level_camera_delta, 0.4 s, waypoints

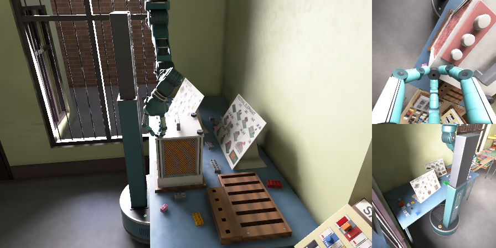R -121 507 941, 0 100 0, 99 0 14, 22, tips 0 -19 151, 16 9 151, -17 10 152. Base. Camera 1565, 0 44 90, 100 1 0

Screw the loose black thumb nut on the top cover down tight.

R499499500500549500485t500506497i491495495m509494495 B500500500
